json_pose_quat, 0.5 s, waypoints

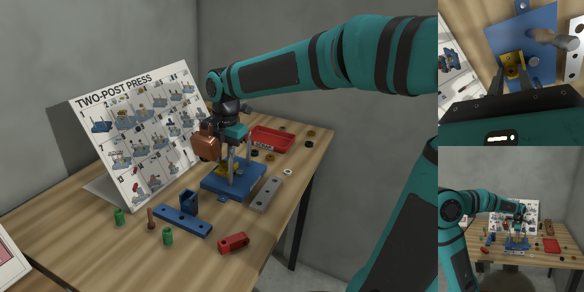R 403 -330 52, 0 0 -100, -94 33 0, 29. Camera 245 383 530, 20 -84 -51, -97 -24 1
{"arm": {"position": [0.403, -0.330, 0.052], "rotation": [0.000, -0.578, 0.816, -0.002], "gripper": 0.029}}

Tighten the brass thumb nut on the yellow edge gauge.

{"arm": {"rotation": [-0.001, -0.035, 0.999, -0.001], "gripper": 0.019}}
